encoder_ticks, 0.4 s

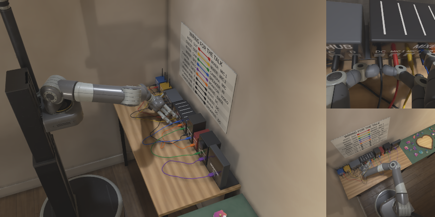R joints 28 92 57 98 54 -76 34, 736 112 41, 68 -14 -72, -10 -99 10, 4, tips 0 -14 157, 30 94 176, 0 13 161, -30 95 176. Torso joints 923. Base. Camera 155 -1349 1382, 26 72 -64, 94 -35 -1
2365,3091,2694,3168,2660,1188,2433,4,0,-14,157,30,94,176,0,13,161,-30,95,176,923,0,0,2048

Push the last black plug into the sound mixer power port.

2359,3092,2696,3151,2663,1188,2432,0,0,1,147,30,94,176,0,-15,141,-30,95,176,923,0,0,2048
